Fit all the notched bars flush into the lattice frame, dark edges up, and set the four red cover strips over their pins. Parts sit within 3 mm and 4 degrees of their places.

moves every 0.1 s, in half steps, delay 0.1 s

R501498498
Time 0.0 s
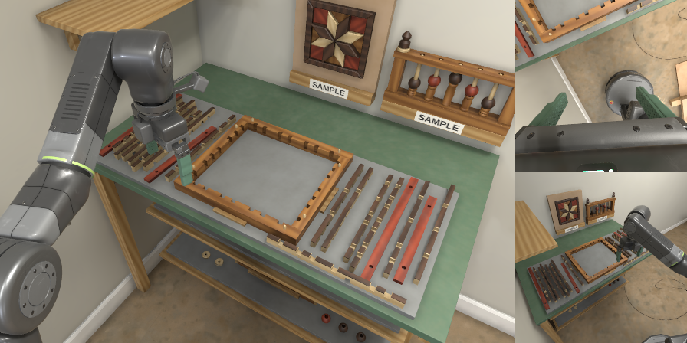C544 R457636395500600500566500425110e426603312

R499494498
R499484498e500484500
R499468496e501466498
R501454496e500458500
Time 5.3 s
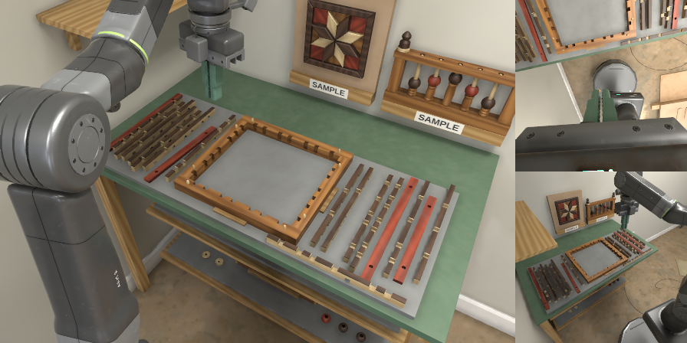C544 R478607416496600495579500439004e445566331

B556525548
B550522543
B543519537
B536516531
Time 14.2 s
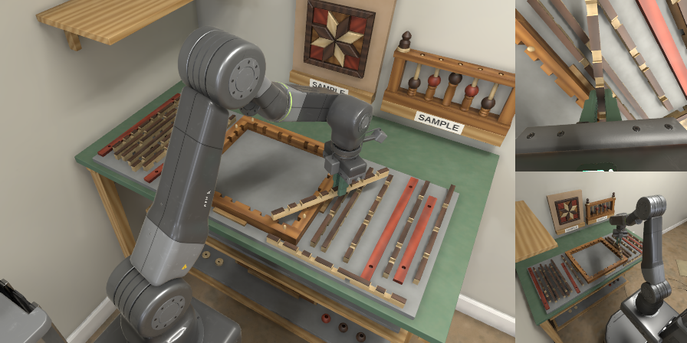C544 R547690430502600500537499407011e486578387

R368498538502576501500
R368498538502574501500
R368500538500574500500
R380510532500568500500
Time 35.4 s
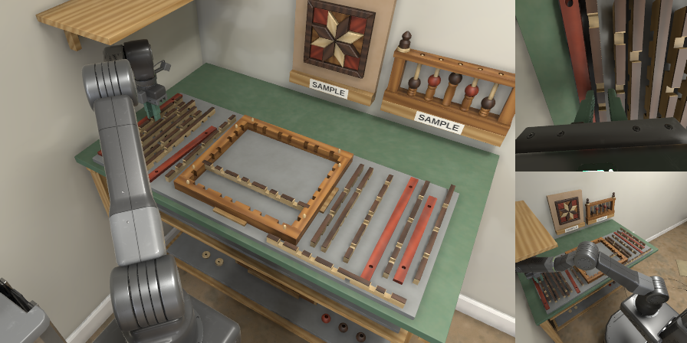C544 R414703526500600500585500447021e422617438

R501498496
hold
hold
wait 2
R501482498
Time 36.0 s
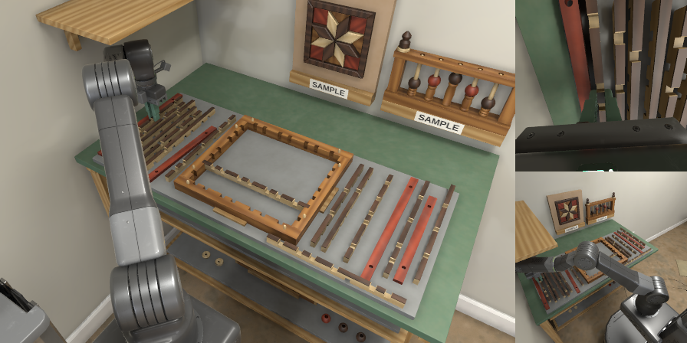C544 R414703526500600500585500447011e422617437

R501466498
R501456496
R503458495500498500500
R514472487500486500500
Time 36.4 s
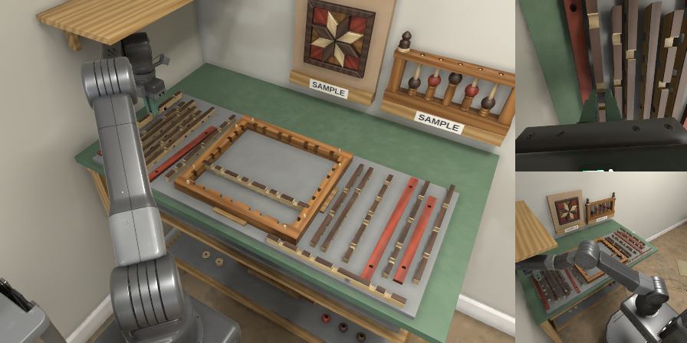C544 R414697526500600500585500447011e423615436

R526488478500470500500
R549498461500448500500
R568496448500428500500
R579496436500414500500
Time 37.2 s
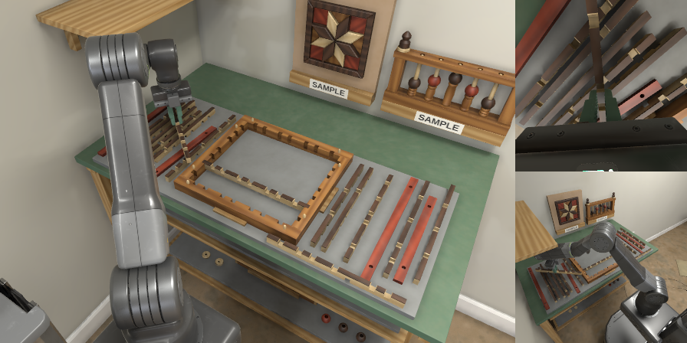C544 R438694506500600501592500539011e435595424

R581472435500406500500
R581480435500406500500
R584490433500406500500
R584496433500408500500
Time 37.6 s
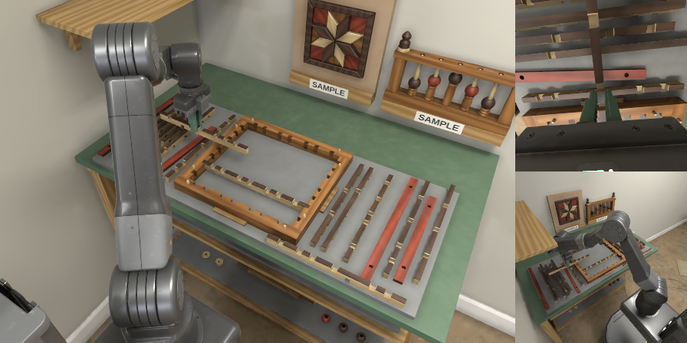C544 R456690492499600501546500589011e444585413

R582498433500408500500
R582498433500406500500
R582498433500406500500
R582498433500406500500
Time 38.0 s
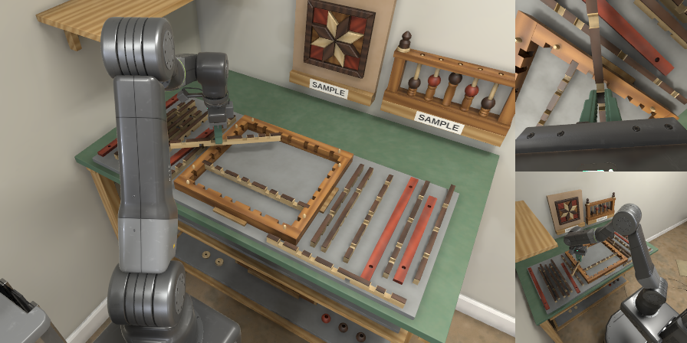C544 R473690478498600500479500598011e452580405

R579498434499408498500
R572504440499418498500
R561512450500430500500
R542514466500452500500
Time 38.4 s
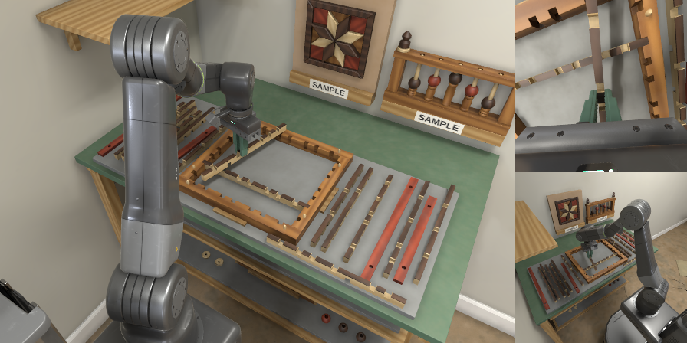C544 R489691465499600498425500567011e458577399

R522510481500476500500
R506506491498490499500
hold
hold
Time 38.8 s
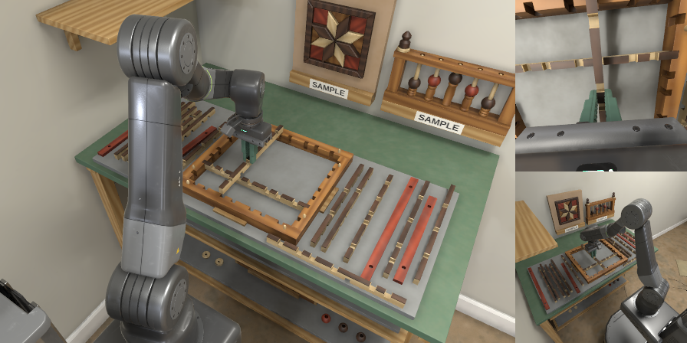C544 R494693462499600497415500553011e461577398

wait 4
R498498499
hold
hold
hold
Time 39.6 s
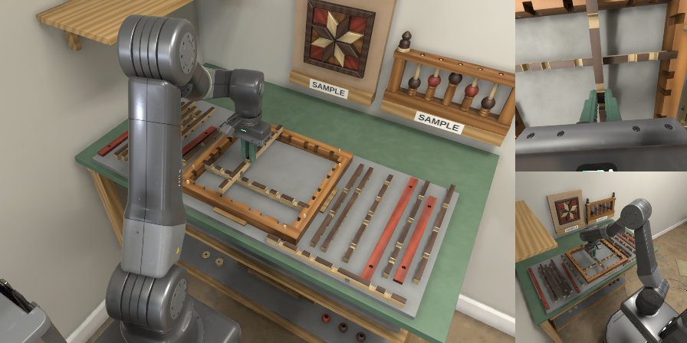C544 R493693462499600497415500553011e461577399

R499502496502500501500
R499506496
R501508496
R501510498
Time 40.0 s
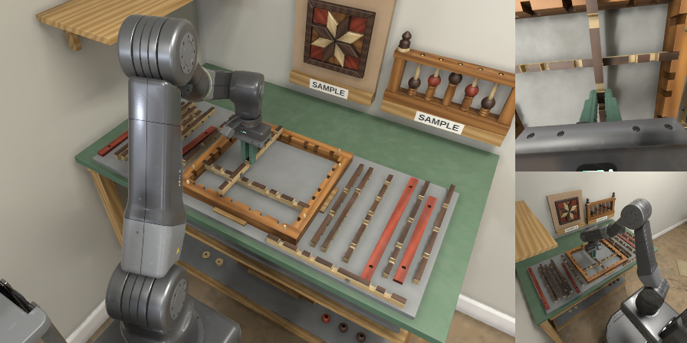C544 R493694462498600498415500553011e461577399

R500508500
R502504501
R503502503
R502504501502500499500
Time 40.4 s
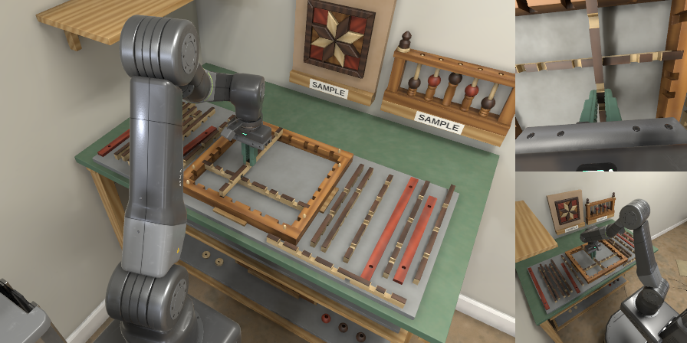C544 R494696462498600498415500553011e462577400

R501508498505500497500
R499510498
R499510496502500499500
R499510498
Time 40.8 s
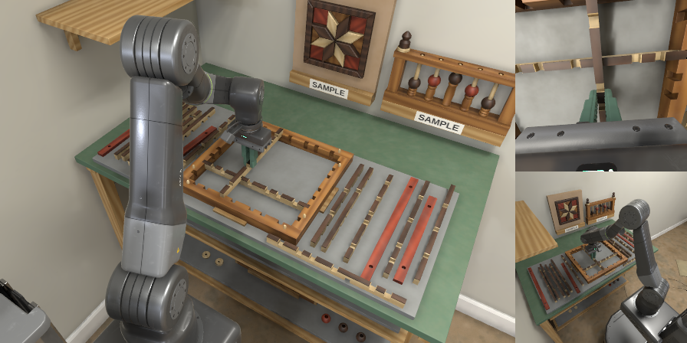C544 R494698462500600500415500553011e462578400

R499510498
R499510498
R499510498
R499510498
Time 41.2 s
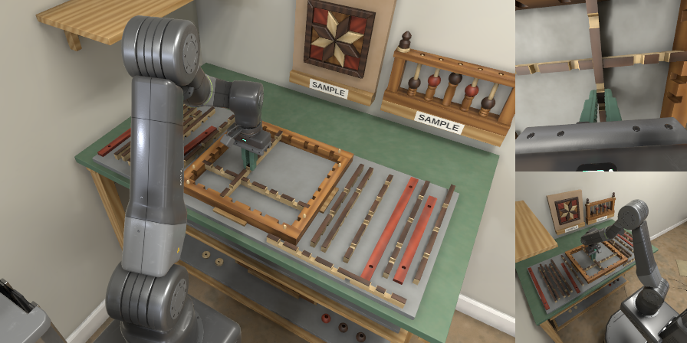C544 R493700462500600500415500553011e462578402

R501508498
R501504496
hold
hold
R501498498
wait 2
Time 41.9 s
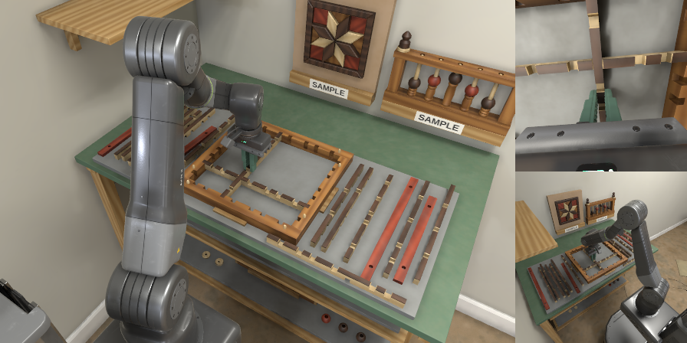C544 R494701462500600500415500553011e462579402

hold
R499498498500500500511
hold
hold
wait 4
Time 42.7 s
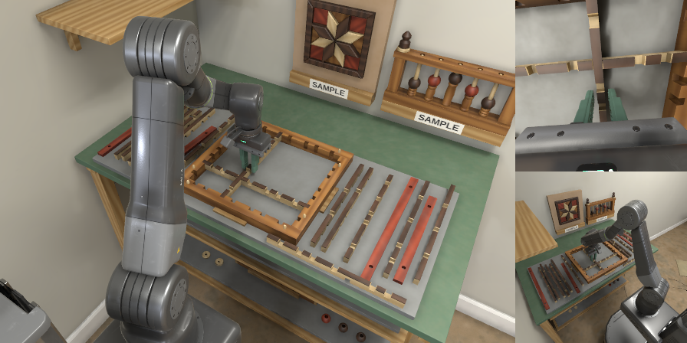C544 R493701462500600500415500553022e462579402

hold
R501484498
R502468494
R506454485500506500500
R513452473500514500500
R530468448500530500500
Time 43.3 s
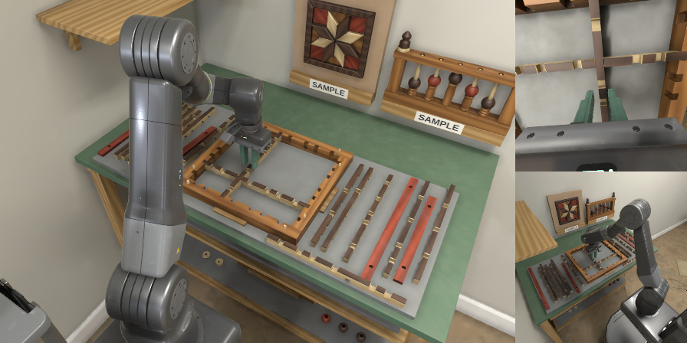C544 R494696461500600500416500554022e461577399

R546488421500544500500
R555498403500554500500
R559498394500558500500
R560500390500560500500
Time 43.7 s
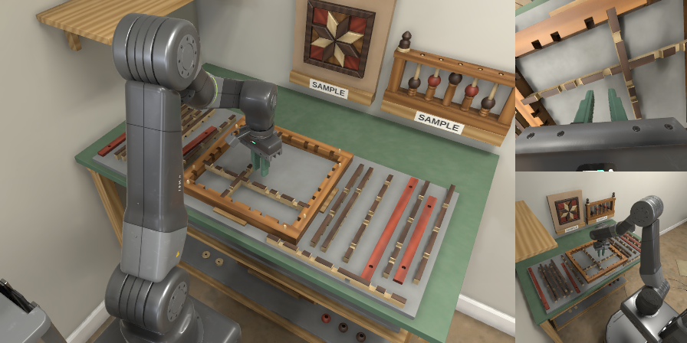C544 R502692446500600501435499576022e464572388

R562500390500562500500
R562500392498562499500
R562500392498560499500
R562500392498560499500
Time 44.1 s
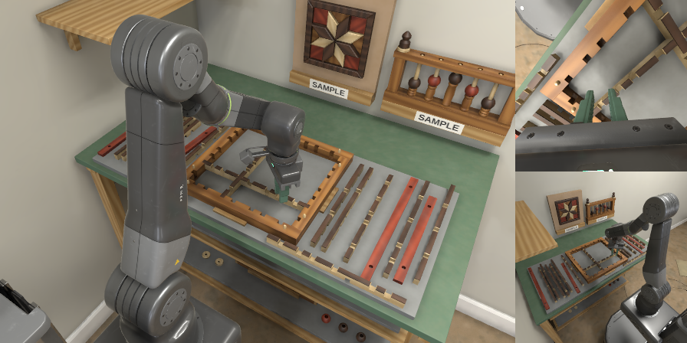C544 R515692423499600501475499597022e467569377

R562500390498562499500
R562500390499562498500
R559502394499560498500
R554514405498554499500
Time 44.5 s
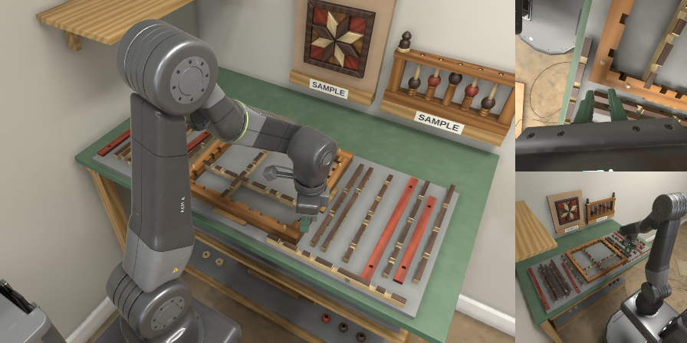C544 R528692400500600501520499598022e471567369

R546526419498544499500
R533528447498530499500
R516522471498516499500
R507512489
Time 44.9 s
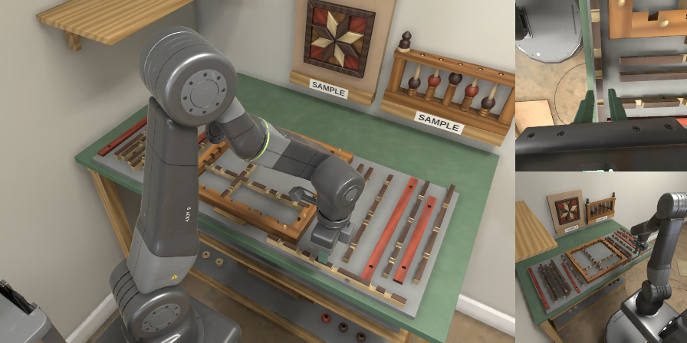C544 R538696383499600501551500586022e478569366

hold
hold
hold
hold
hold
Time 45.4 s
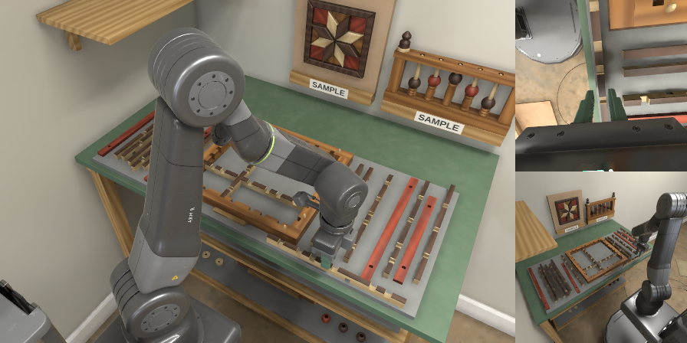C544 R539698382500600500553500585022e480569366

R497500503
hold
hold
hold
R500510500
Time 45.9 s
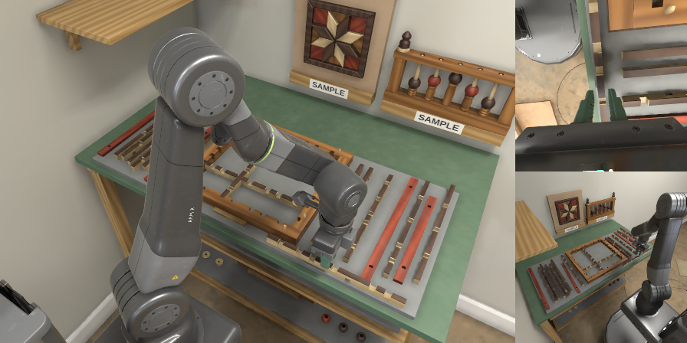C544 R539698382500600500553500585022e480569366

R500520500
R500526500
R498524499
R498520499501502498500
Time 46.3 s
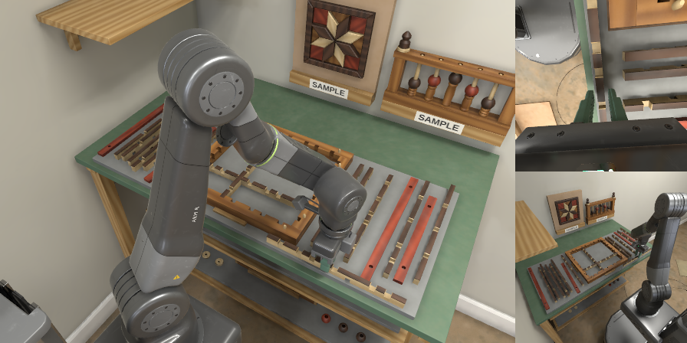C544 R539702382500600500553500585022e483571368

R498514499
hold
hold
R498500499500500500478
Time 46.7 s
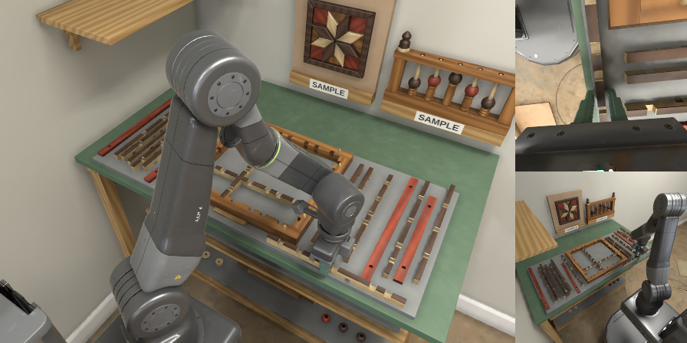C544 R539705382501600500554500584022e485572369

hold
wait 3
R500498500
hold
hold
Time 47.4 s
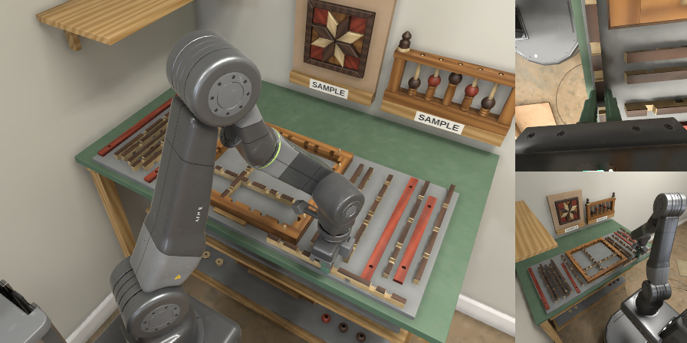C544 R539705382500600500554500584011e485572370

hold
R498480499
R498460499
R497438503500502500500
R496430509500508500500
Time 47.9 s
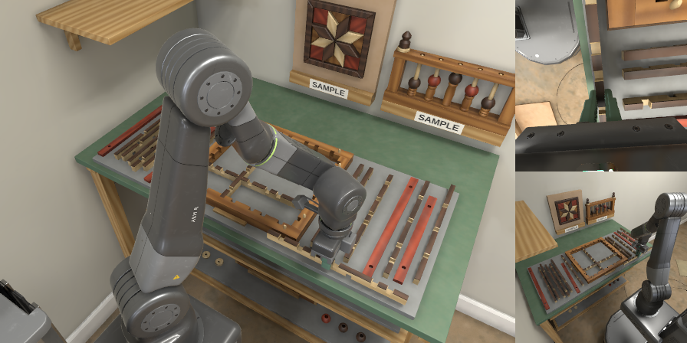C544 R539700382500600500554500584011e482570368

R493446527500526500500
R487472548500546500500
R483492572500566500500
R481498586500580500500
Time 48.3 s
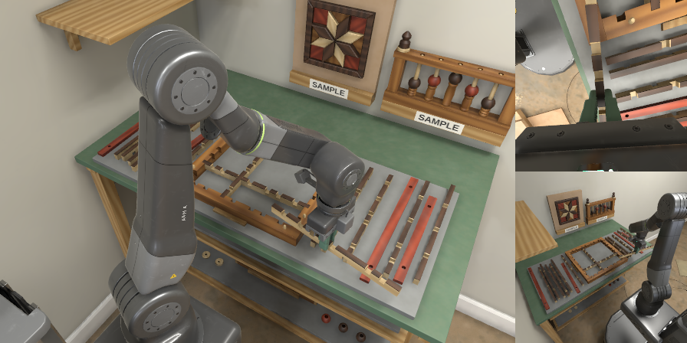C544 R537690390501600500573500569011e474568365

R480500592500586500500
R479498594500588500500
R477498593502590501500
R477500593502590501500
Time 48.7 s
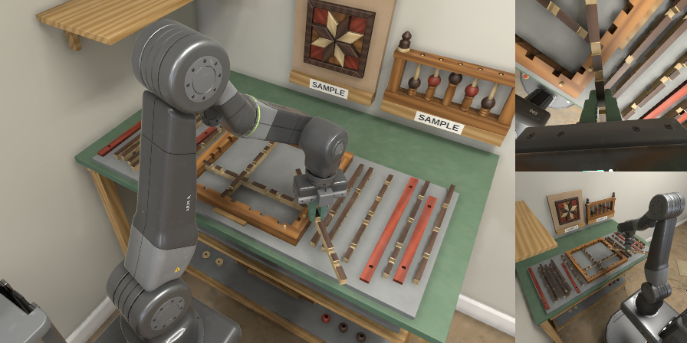C544 R533690410501600499599500512011e474569373

R479500594500590500500
R479498594500590500500
R479498594502588501500
R478498591502588501500
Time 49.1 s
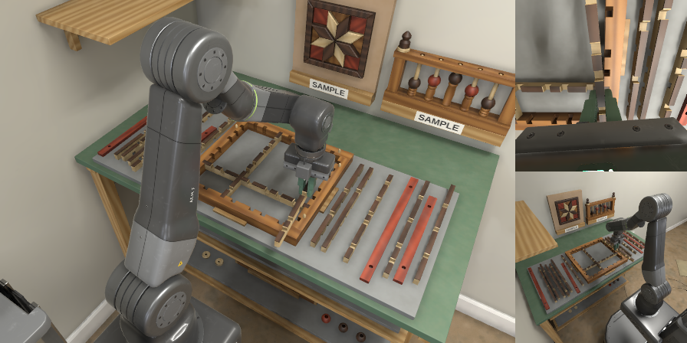C544 R529690430500600498586499449011e475572383

R478498591501590502500
R477498593501590502500
R479500594502588501500
R480500592500588500500
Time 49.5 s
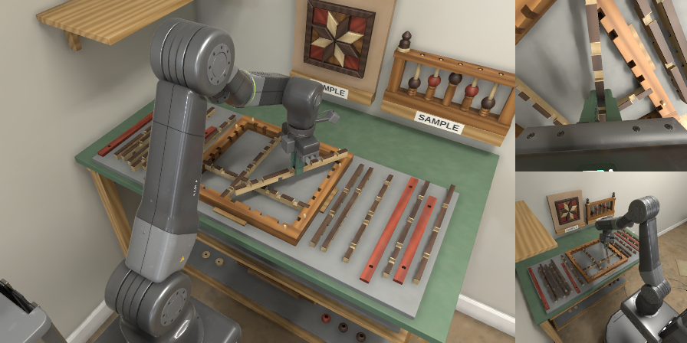C544 R525690450498600499537500407011e475577393

R478498591502590501500
R480500592502588501500
R482510582502578501500
R484520568502566501500
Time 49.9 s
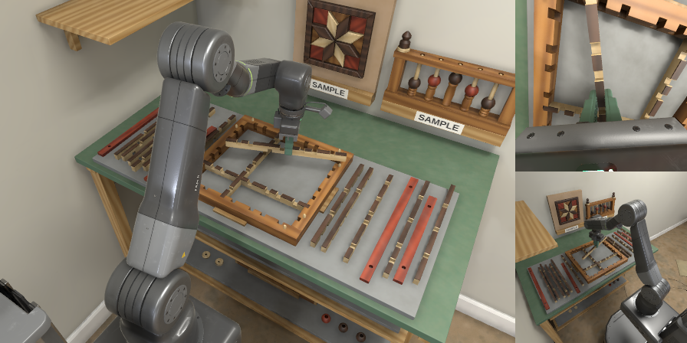C544 R521691470498600500473500404011e475583404

R488520544502546501500
R494516521502524501500
R498508506
hold
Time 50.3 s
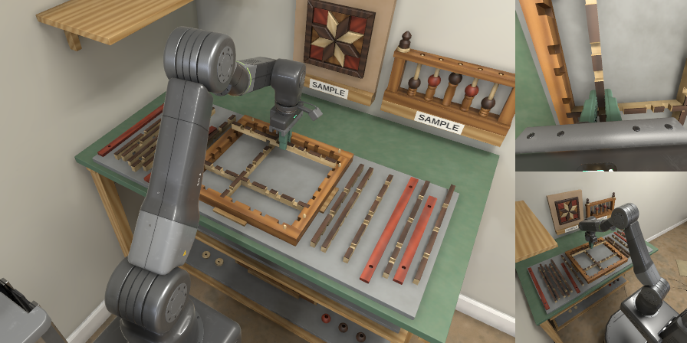C544 R519695479498600502447500415011e475588412

R501498498500500500500
R501498498
hold
R499504498
R499508498500502500500
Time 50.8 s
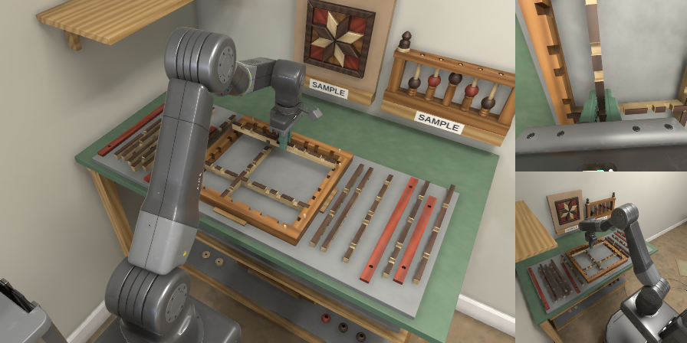C544 R519695479498600502447500415011e475588412

R501510498
R501508498
R503506497
R503504497
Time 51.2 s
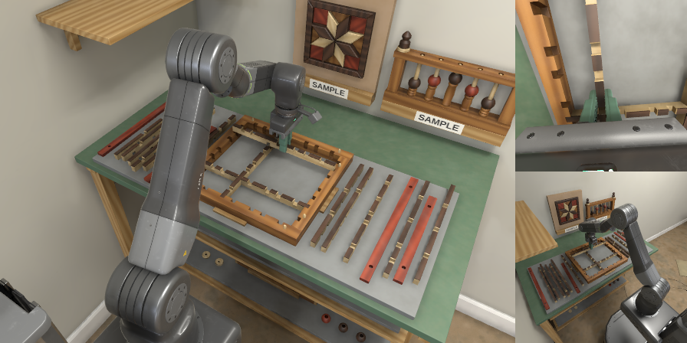C544 R519697479498600501447500415011e475589413

R503504497
R501506498498500499500
R499508498499500498500
R498508499499500498500
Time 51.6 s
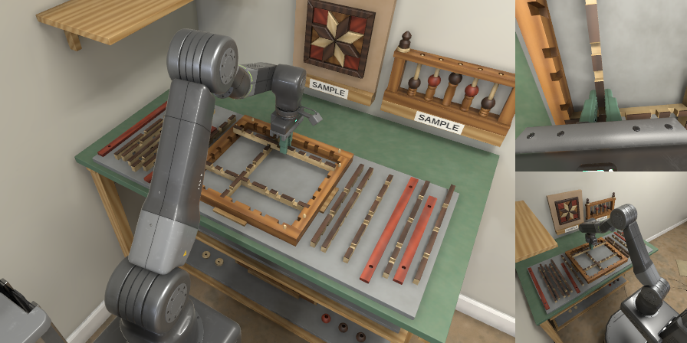C544 R519699479498600501447500415011e476590414

R498508499499500498500
R500510500
R499510498
R499510498
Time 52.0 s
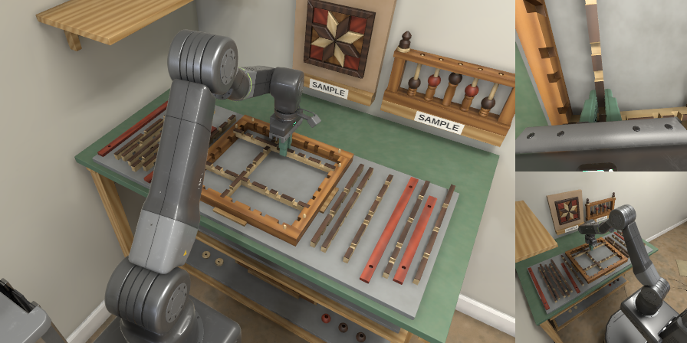C544 R519701479500600500447500415011e476591415

R501510498
R501508498
R499504498
hold
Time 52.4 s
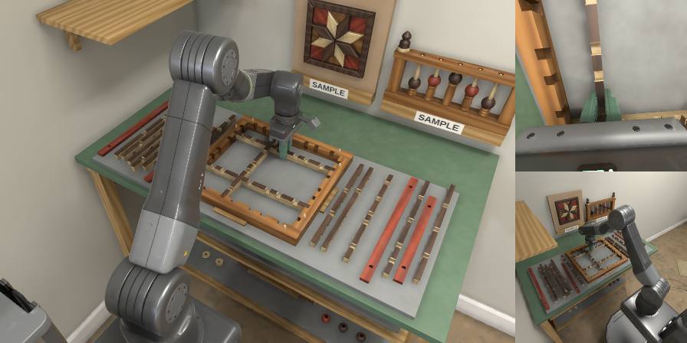C544 R519703479500600500447500415011e476592416

hold
R501498498
hold
hold
hold
R498498499500500500511
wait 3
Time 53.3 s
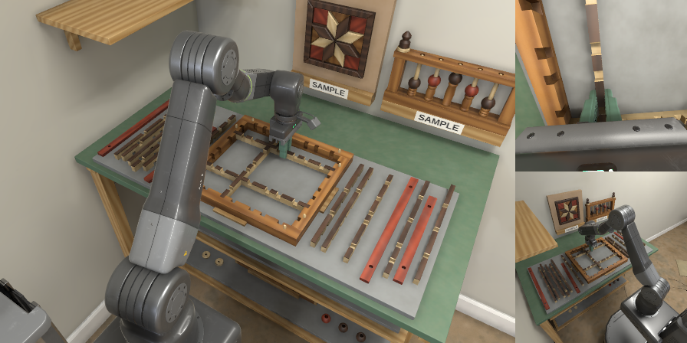C544 R519703479500600500447500415011e476592416

hold
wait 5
R501498496
hold
hold
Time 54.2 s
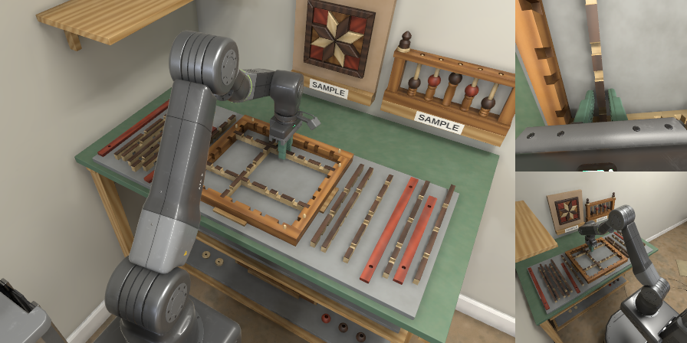C544 R519703479500600500447500415022e476592416

hold
R499484498
R501466496
R507448489502494501500
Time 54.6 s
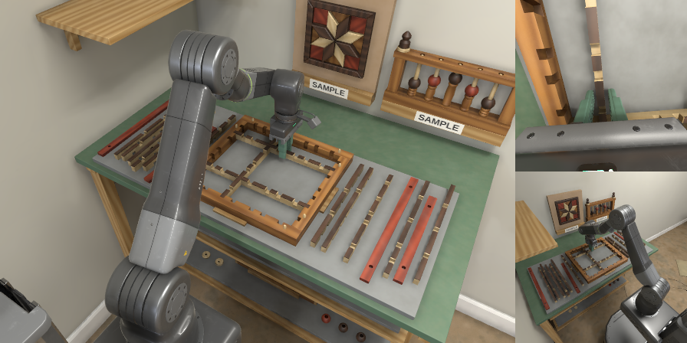C544 R519701478500600500447500415022e476591415

R518442478502484501500
R541458455500466500500
R562482436498448499500
R577496421500436500500
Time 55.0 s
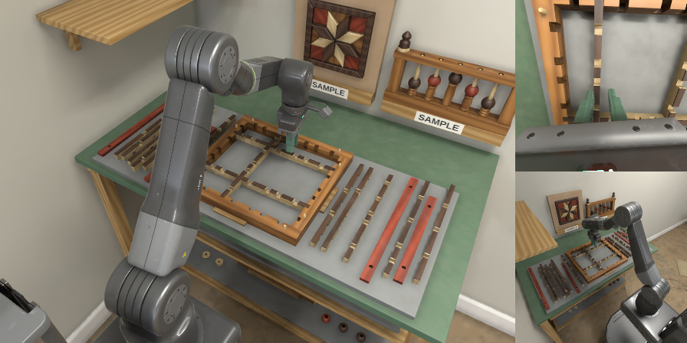C544 R525692472499600500463500407022e477586409

R583498414500430500500
R583498412501428498500
R583500412499428498500
R585500413499428498500
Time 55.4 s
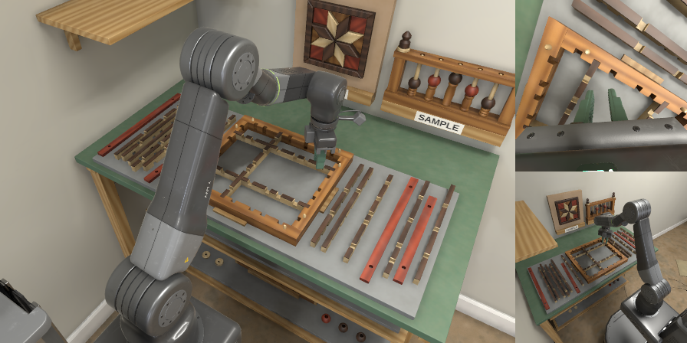C544 R543692454500600501513501401022e484584401

R585500413500428500500
R583498412500428500500
R583500414501430498500
R574514422499436498500
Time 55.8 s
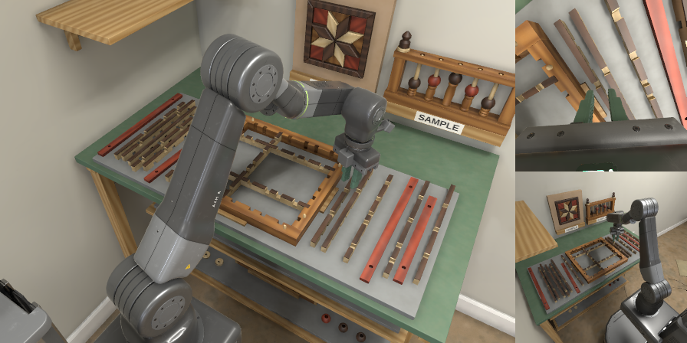C544 R561692435499600501561501421022e493584394

R562526436498446499500
R540528457498464499500
R519520476501482498500
R504510491501492498500
